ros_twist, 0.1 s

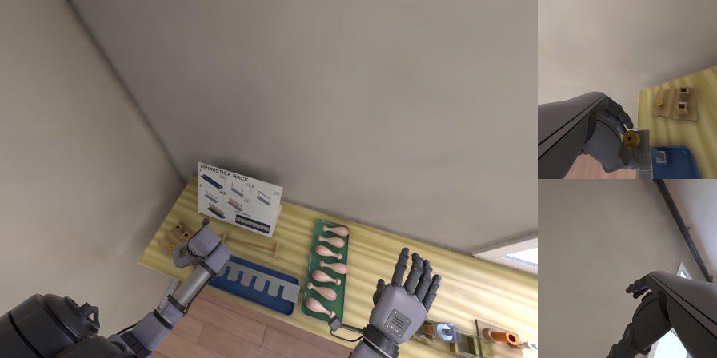R 447 -165 519, 89 -5 -45, 45 1 89, 96, tips 15 -12 123, 26 105 124, 5 106 125, -16 106 122, -40 102 103. L 202 395 198, 0 0 -100, 68 -74 0, 31, tips 15 -24 124, 23 -70 126, 5 -70 126, -11 -40 66, -27 -38 60. Base. Camera 218 38 1043, 45 30 -84, 55 -83 0

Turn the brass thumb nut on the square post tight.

right_twist: {linear: {x: 0.000, y: 0.000, z: 0.000}, angular: {x: 0.00, y: 0.00, z: 0.00}}
right_gripper: {position: 0.096}
right_thumb: {thumb_x: 0.000, thumb_y: 0.000, thumb_z: 0.000}
right_index: {index_x: 0.000, index_y: 0.000, index_z: 0.000}
right_middle: {middle_x: 0.000, middle_y: 0.000, middle_z: 0.000}
right_ring: {ring_x: 0.000, ring_y: 0.000, ring_z: 0.000}
right_little: {little_x: 0.000, little_y: 0.000, little_z: 0.000}
left_twist: {linear: {x: 0.000, y: 0.000, z: 0.000}, angular: {x: 0.00, y: 0.00, z: 0.00}}
left_gripper: {position: 0.030}
left_thumb: {thumb_x: 0.000, thumb_y: 0.000, thumb_z: 0.000}
left_index: {index_x: -0.001, index_y: 0.019, index_z: -0.010}
left_middle: {middle_x: 0.000, middle_y: 0.009, middle_z: -0.010}
left_ring: {ring_x: 0.000, ring_y: 0.000, ring_z: 0.000}
left_little: {little_x: 0.000, little_y: 0.000, little_z: 0.000}
cmd_vel: {linear: {x: 0.000, y: 0.000}, angular: {z: 0.00}}
